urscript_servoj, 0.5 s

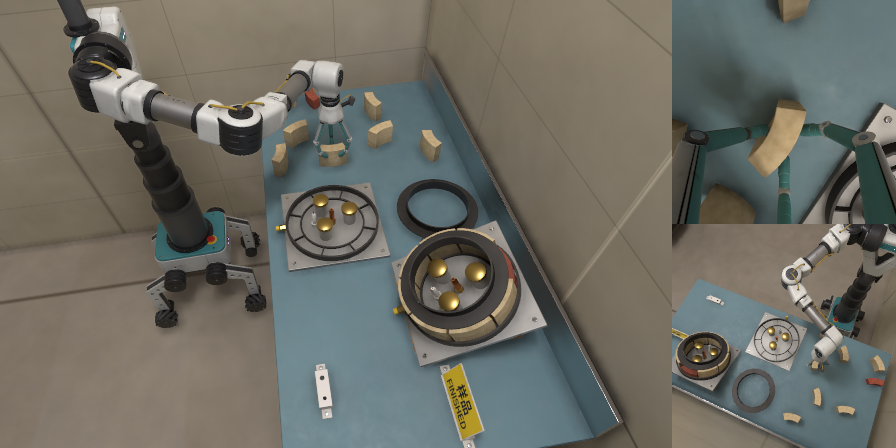R joints 83 33 -95 94 82 -81 156, 619 -130 61, 0 0 -100, -8 -100 0, 41, tips 0 -28 200, 22 13 199, -23 13 199. Torso joints 376. Base. Camera 465 -1252 1086, 8 62 -78, 98 -18 -4
servoj([1.4533, 0.5847, -1.6581, 1.6409, 1.4374, -1.4152, 2.7230])
rq_move(196)
set_thumb([0.000, -0.028, 0.200])
set_index([0.022, 0.013, 0.199])
set_middle([-0.023, 0.013, 0.199])
set_torso([0.376])
set_base([0.000, 0.000, 0.0000])

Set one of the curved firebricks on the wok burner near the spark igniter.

servoj([1.5411, 0.6127, -1.6061, 1.6924, 1.5161, -1.5106, 2.7331])
rq_move(225)
set_thumb([0.000, -0.004, 0.192])
set_index([-0.006, -0.004, 0.188])
set_middle([0.005, -0.004, 0.188])
set_base([0.000, 0.000, 0.0001])
